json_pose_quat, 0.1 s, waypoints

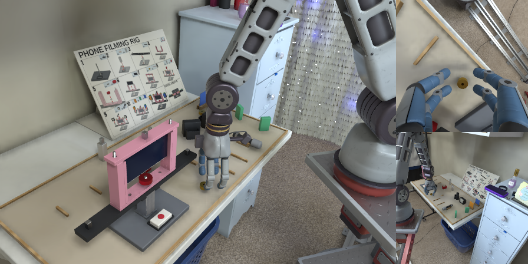R 668 -119 865, 0 0 -100, 9 100 0, 42, tips 19 -29 147, 18 29 146, -18 30 146, -18 -29 146. Base. Camera 940 519 1429, -28 -80 -52, -96 28 7
{"arm": {"position": [0.668, -0.119, 0.865], "rotation": [0.000, -0.047, -0.999, -0.002], "gripper": 0.042, "thumb": [0.019, -0.029, 0.147], "index": [0.018, 0.029, 0.146], "middle": [-0.018, 0.030, 0.146], "ring": [-0.018, -0.029, 0.146]}, "base": [0.000, 0.000, 0.000]}

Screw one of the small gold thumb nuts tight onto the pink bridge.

{"arm": {"position": [0.668, -0.119, 0.863], "gripper": 0.039, "thumb": [0.019, -0.026, 0.147], "index": [0.018, 0.027, 0.147], "middle": [-0.018, 0.027, 0.147], "ring": [-0.018, -0.026, 0.147]}}
